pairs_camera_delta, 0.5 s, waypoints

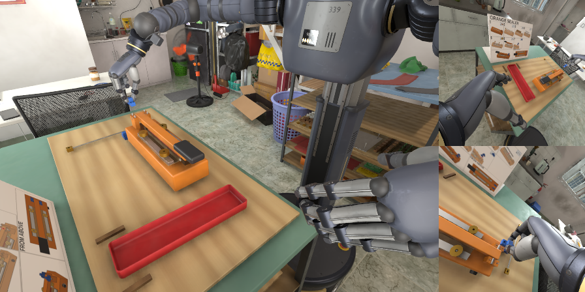R -285 -154 747, 3 84 54, -79 36 -50, 0, tips 15 36 124, 16 58 126, 7 44 65, -10 41 57, -21 40 52. L 153 38 278, -17 5 98, 92 -36 18, 96, tips 15 12 123, 21 -106 124, 4 -106 125, -13 -107 122, -28 -104 102. Base. Camera 441, -3 -84 -54

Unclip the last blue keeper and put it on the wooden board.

R: position x=-2 y=-2 z=-1 rotation rx=-0.4 ry=-0.4 rz=+0.1 grip=+1 thumb thumb_x=+5 thumb_y=+30 thumb_z=-14 index index_x=+7 index_y=-35 index_z=-18 middle middle_x=+0 middle_y=+1 middle_z=-2 ring ring_x=+0 ring_y=+0 ring_z=+0 little little_x=+0 little_y=+1 little_z=-1 | L: position x=+0 y=+0 z=+0 | base forward=+0 left=+0 turn_left=+0.0
